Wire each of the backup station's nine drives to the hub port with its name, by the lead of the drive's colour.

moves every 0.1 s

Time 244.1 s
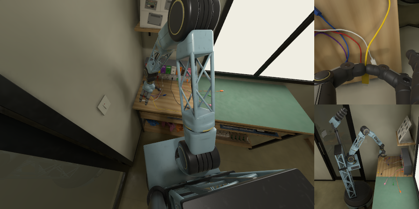C554 R487691418489599507446500416000t500487658i530594677m500507660r470593677e530528352

R544512550503533498500e490513513
R544512551503533498500
R543513551503533497500
R543512551503532496500
R543512550503532496500
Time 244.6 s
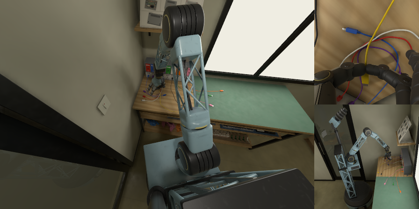C554 R510696443500599514409505459000t500487658i530594677m500507660r470593677e524536361

R543512551502533496500
R543512551502533497500
R542512551501532497500e482537526
R535513549501525497500e485539527
R525513546501517497500
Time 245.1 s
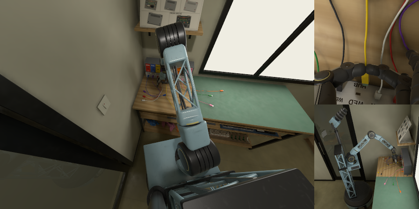C554 R530703468511599512401510509000t500487658i530594677m500507660r470593677e518553374

R515511536501509498500
R508508525501504499500
R503504512
hold
Rr500499501
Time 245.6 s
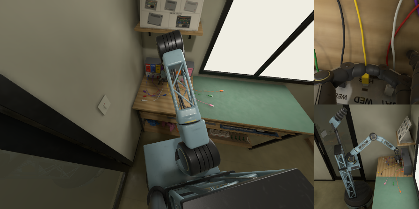C554 R533705477513598512402511514000t500487658i530594677m500507660r470594676e518562380

Ri500498500
R500500501i500497501
R501498505497501501500
R502495508495501502500i500497501
R502497510496501502500i500499500
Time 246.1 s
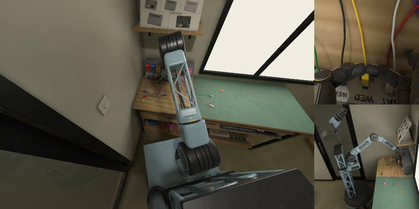C554 R534704479511599508401510514000t500487658i530591678m500507660r470593677e520564382

R502501508
R501503506
R501503504
R501501503
R500500503
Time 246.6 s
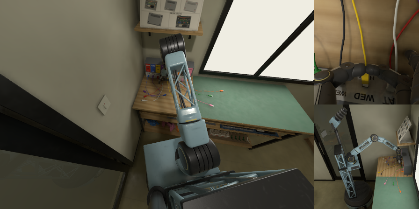C554 R534705481511599507401510514000t500487658i530591677m500507660r470593677e521567384

R501500504
R501499504
R500498504503500499500
R498495505506500499500i500502500
R498494505506500499500
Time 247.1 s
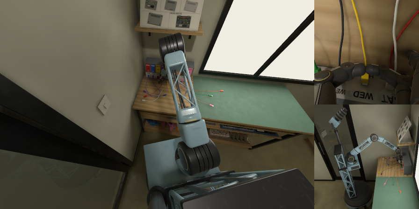C554 R534705482512599511401510514000t500487658i530593677m500507660r470593677e521566383

R498493506
hold
hold
hold
R501498507
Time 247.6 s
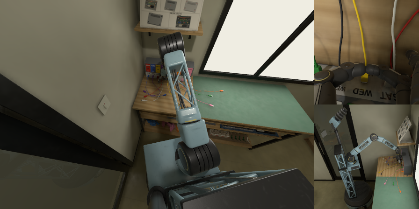C554 R533704483512599512402510514000t500487658i530593677m500507660r470593677e520565382

R501497509
R502497511
R502497512
R502498512
R502498513
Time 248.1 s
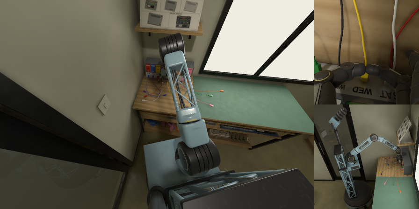C554 R534704484512599512401510513000t500487658i530593677m500507660r470593677e520566384

R502498514
R502498513r500501499
R501498508
R500499503r500502499
hold
R501499503r500503499
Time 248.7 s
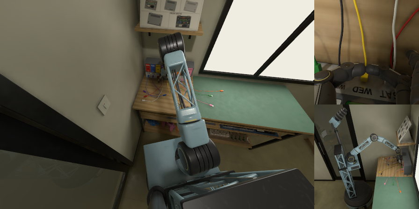C554 R533704484512598513401511513000t500487658i530593677m500507660r470593677e520565383

hold
hold
R501499502500502500500t500499500i500529482m500506500r500534478
R500499500t500495499m500511499r500537475
Rt500492499i500524484m500514499r500538472
Rt500493500i500511491m500511500r500534471
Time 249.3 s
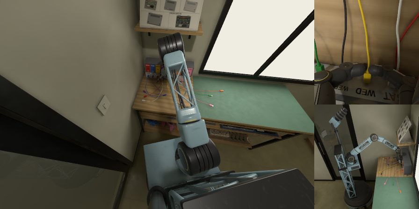C554 R535704483514598511402512514009t500484657i530620661m500516659r470606671e519566383

R494497502t500497501r500532471
R491496502m500499501r500532470
Rm500496501r500531469
Rr500500499
Rr500488507
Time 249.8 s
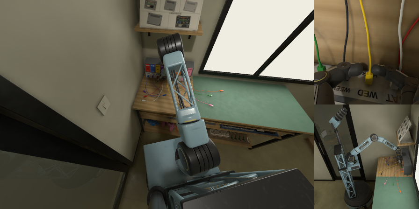C554 R535705482515598511402513515015t500481658i530625657m500519660r470609669e518566383

Rr500486507
R497498502501500502500r500492504
R502500501r500497501
R503500501
hold
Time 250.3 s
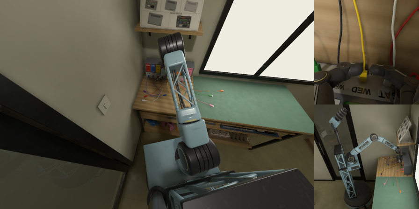C554 R533704483512598512401511513013t500481658i530625657m500517660r470589681e520565383

hold
hold
hold
R500488497r500534478
R498477490500503500500r500539473
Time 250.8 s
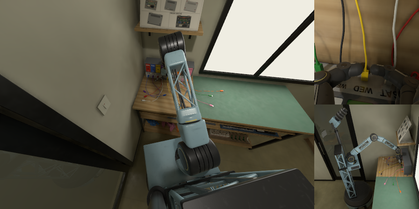C554 R534702482512599512402511514013t500481658i530625657m500517660r470597677e520564382

R492471474500510501500r500537472
R482473458502519504500r500535471
R475482446503528506500r500534471e476463465
R474498441502534506500r500517484e470473467
R478508441501537505500r500502497e469480470
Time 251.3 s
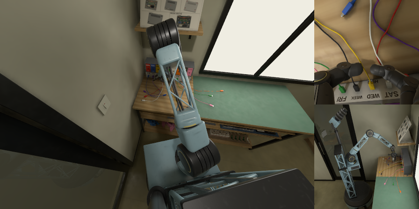C554 R525695459512599509416505554013t500481658i530625657m500517660r470629653e510549368

R479507441502538505500r500497503e470482470
R479505441503539504500r500498502
R479508443503537503500
R482517453502531502500r500502498
R487526465501523502500
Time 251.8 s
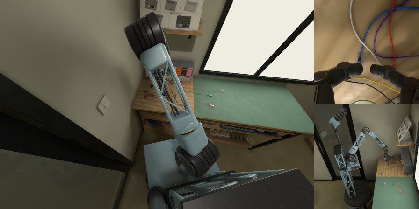C554 R515700432512599508464497593013t500481658i530625657m500517660r470623658e494542354

R493528482500512501500
R497522493
R500512499
hold
R500500500500500500500
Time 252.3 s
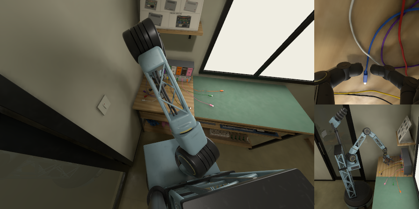C554 R514708429512599507470497595013t500481658i530625657m500517660r470623658e491546356

hold
hold
hold
R502501501
R503503502
R504504502500501500500
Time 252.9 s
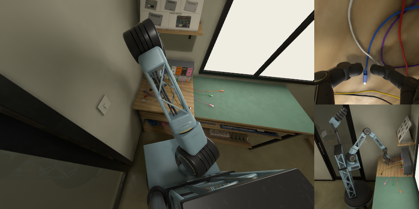C554 R515709429512599507470497595013t500481658i530625657m500517660r470623658e491547356

R504504501
R505503501
R505504502
R504504502500501500500
R503504501
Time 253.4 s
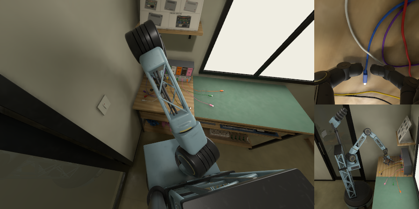C554 R517711430512599507472497596013t500481658i530625657m500517660r470623658e492548358

R503503501
R504503501
R503502501
R503502501
R503502501
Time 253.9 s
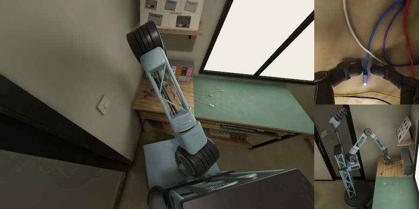C554 R518712431512599507472497596013t500481658i530625657m500517660r470623658e493549360

R503503501
R503502501
R500500500
Rt500499500
hold
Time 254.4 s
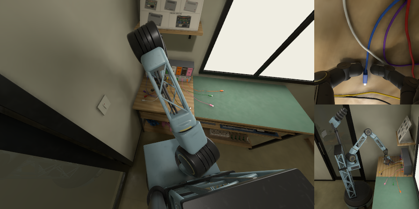C554 R519712431512599507472497596013t500481658i530625657m500517660r470623658e494550360

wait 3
R501500499
R502501499
hold
R501501500
hold
hold
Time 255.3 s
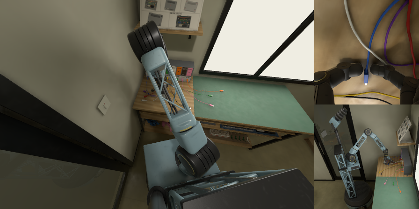C554 R519713431512599507472497596013t500481657i530625657m500517660r470623658e494549360

Rt500503501m500496500r500502498
Rt500504501m500495500
Rm500495500
Rt500504500m500495500r500502498
Rt500504500m500495500
Rm500495500
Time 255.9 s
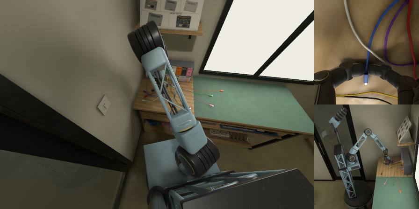C554 R519713431512599507472497596001t500486658i530625657m500511661r470622659e494549360

Rt500499500m500499499
Rt500508495i500496503m500485491r500501499
Rt500516489i500493506m500473480r500497502
Rt500522485i500493506m500466472r500494505
Ri500492506m500468473r500492506
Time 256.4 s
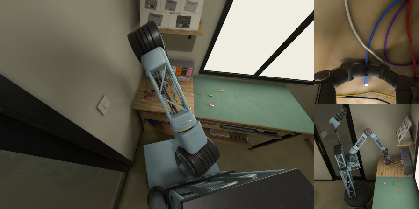C554 R519713431512599507472497596000t500488656i530619662m500507658r470615665e494550360

Rt500518489i500492506m500472479r500494504
R500500500t500516490i500492506m500475482r500496503
R500497499t500514492i500492506m500477485
R500493499t500512493i500492505m500480487r500502499
R501487499t500510494i500493504m500483489r500503498
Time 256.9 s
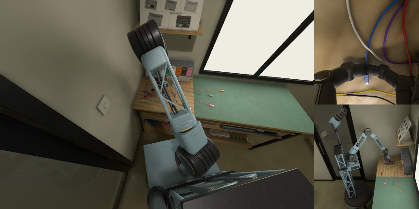C554 R519711431512599507472496596000t500488657i530610669m500507659r470610669e494548359

R501482500t500509495m500486491r500504497
R500481501t500507497i500496502m500489494
R500486500t500504498i500498501m500493496
R500493500t500503499i500502499m500495498r500504497
Ri500506497r500506495
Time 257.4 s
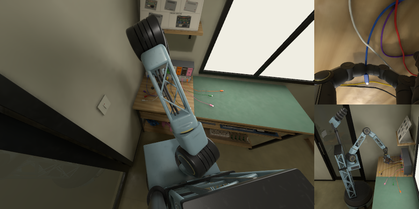C554 R519704431512599507472497596000t500487658i530607670m500507660r470612668e495544356

Ri500507496r500507495
hold
Rt500504498i500503498r500506495
R500500499500502501500
R499500496500508501500
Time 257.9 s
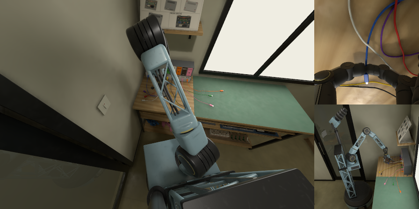C554 R519704430511599507474497596000t500487658i530614666m500507661r470615665e495544356

R499500492500515500500
R498500487500524500500i500501499
R497501484500530500500r500505496
R498501483500533500500i500502498
R497501482500533500500e475509489
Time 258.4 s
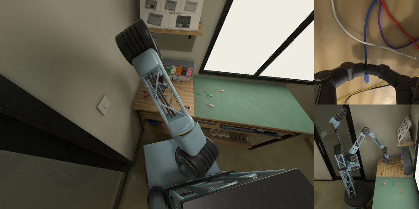C554 R518704423513599501521496598000t500487658i530615665m500508661r470616664e487546352

R497501482500534500500i500502498r500505496e476509489
R497501482500534500500i500502499e479509490
R498501483500533500500e481508491
R498501483500533500500
R498500482500533500500
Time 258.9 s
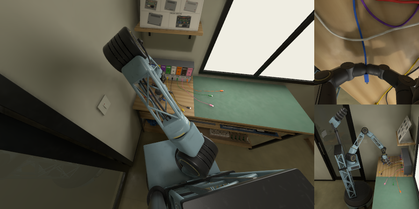C554 R517705414512599494572496569000t500487658i530617663m500508661r470620661e476550347

R498503483500532500500
R498508485500527500500
R498513489500520500500
R499516494499510500500e492514505
R500515498e495512507
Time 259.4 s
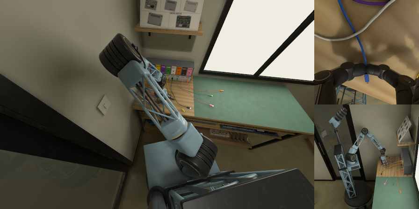C554 R516710408509599490592495539000t500487658i530617663m500508661r470620661e471555346

R500509501500500500500i500500499
R500502501
Ri500499500
Ri500499501r500499500
Rt500503498i500500501m500495497
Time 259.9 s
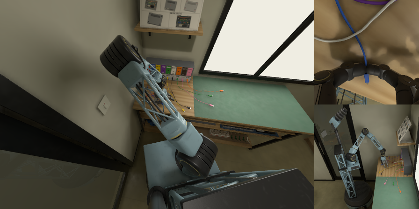C554 R516711408509599490592495539000t500487658i530616663m500508661r470619662e471557347

Rt500498499i500503498m500502498r500502498
Rt500492499i500506495m500510499r500505496
Rt500489500i500507494m500513500r500505496
Ri500506495m500512500
Rt500494500
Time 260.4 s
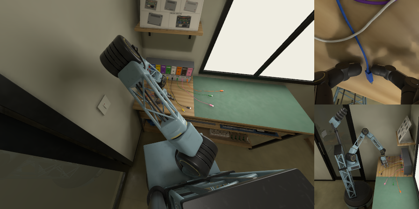C554 R516711408509599490592495539020t500478658i530624657m500520660r470624658e470556347

Rm500503500r500501499
Rt500499500
hold
hold
hold
R501488500t500504500m500497500
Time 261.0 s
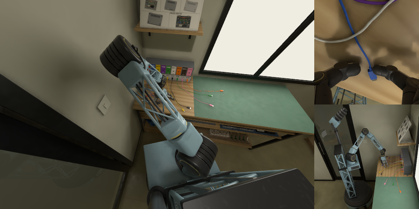C554 R516711408509599490592495539023t500476658i530625657m500522660r470625657e471556347

R506477498t500501500m500499500
R526475493500499500500t500506497i500497503m500491496r500497503
R548482487500498500500t500501500i500499500m500499500r500501500
R563488484499497501500t500501499m500498499r500499500e534480512
R566490482499496501500t500507497i500498502m500489495r500498502e537483515
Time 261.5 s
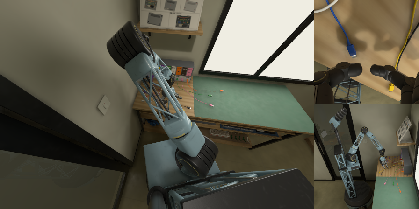C554 R535701403509599490590496542015t500479657i530620661m500517659r470622659e480547347

R567492482499496500500t500500501i500504497m500500502r500501499e539485516
R564493483499497500500t500501500i500504496m500498500r500503497e540486516
R555504485500497500500t500498502i500504496m500506504r500504496e534495519
R540516489i500504496e527505523
R522523494r500505496e516512522
